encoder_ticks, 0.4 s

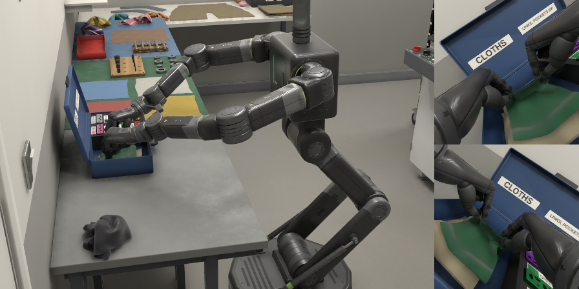R joints 81 26 -95 76 18 -30 81, 687 -47 913, 43 25 -87, 84 24 48, 0, tips 14 39 125, 24 49 125, 4 49 126, -10 43 56, -22 42 51. L joints 82 25 -98 71 19 -26 80, 702 48 914, 43 -25 -87, -84 25 -49, 0, tips 14 -39 124, 26 -48 125, 4 -49 126, -10 -43 56, -22 -42 51. Torso joints 288. Base. Camera 679 1872 1808, -17 -88 -44, -98 20 -1
2966,2348,962,2915,2250,1709,2964,0,14,39,125,24,49,125,4,49,126,-10,43,56,-22,42,51,2982,2327,938,2859,2269,1755,2963,0,14,-39,124,26,-48,125,4,-49,126,-10,-43,56,-22,-42,51,288,0,0,2048

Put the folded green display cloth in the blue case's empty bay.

2979,2329,943,2869,2269,1737,2962,0,17,62,116,21,40,122,5,38,120,-10,44,56,-21,42,51,2985,2323,934,2843,2276,1766,2958,0,17,-59,116,20,-38,120,5,-38,120,-10,-43,56,-21,-41,51,288,0,0,2048
